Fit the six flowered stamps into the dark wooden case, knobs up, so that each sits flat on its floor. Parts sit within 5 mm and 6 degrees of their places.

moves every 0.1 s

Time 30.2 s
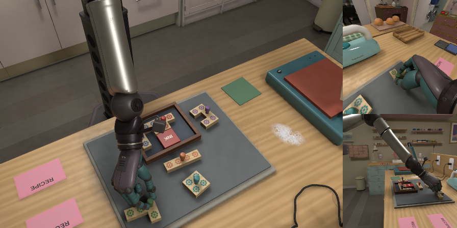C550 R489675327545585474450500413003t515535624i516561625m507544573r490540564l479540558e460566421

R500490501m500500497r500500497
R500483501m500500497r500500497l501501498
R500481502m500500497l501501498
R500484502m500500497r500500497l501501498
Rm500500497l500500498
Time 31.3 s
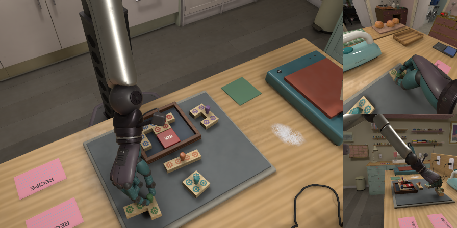C550 R489669327545585474450500414002t515535624i516561625m507544564r490541557l478541552e461560421

R501497507500511500500e527493503
R503495511500517500500m500500499r500501499e540489507
R503494516500522501500e546488509
R504493521500524501500e544487511
R503493526500525501500
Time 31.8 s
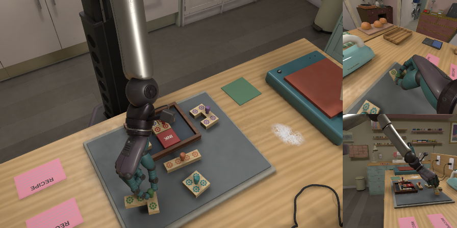C550 R490667330538585464431500428003t515535624i516561625m507545562r490542556l478542551e475555424

R503494530500525501500
R504493534500525501500
R505494536501525501500
R506494537501525501500
R506495537501525501500
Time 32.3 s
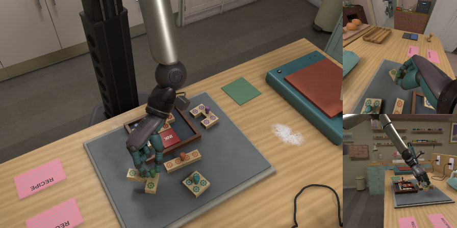C550 R491665343522586453409500458003t515535624i516561625m507545562r490542556l478542551e485550428

R506495536501525500500
R506495535501526500500
R506497535501526500500
R506498534500525500500
R505500532500525500500
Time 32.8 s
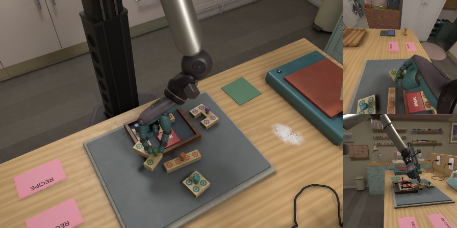C550 R493663358503586449400500494003t515535624i516561625m507545562r490542556l478542551e490549430

R505501528500525500500
R504503523501525500500t502509497r500501499
R504505518501525500500
R503507514501522500500
R502506510501518500500
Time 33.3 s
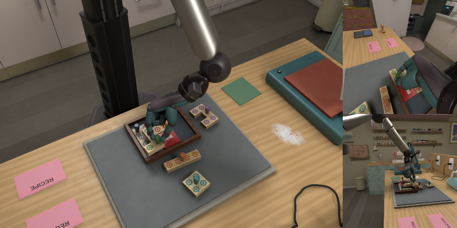C550 R494665367486586451404500526002t516535624i516561625m507545562r490543556l478542551e493555430

R501504506500512500500
R500502503
hold
hold
hold
R499499501501500500500
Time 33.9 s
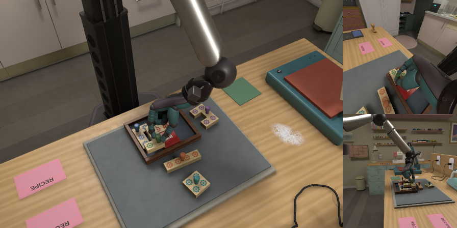C550 R495666369480586454408500539002t516535624i516561625m507545562r490543556l478542551e493559429

R499500501502497502500
R499501501503495504500
R499504501503495504500
R499505501
R499506500
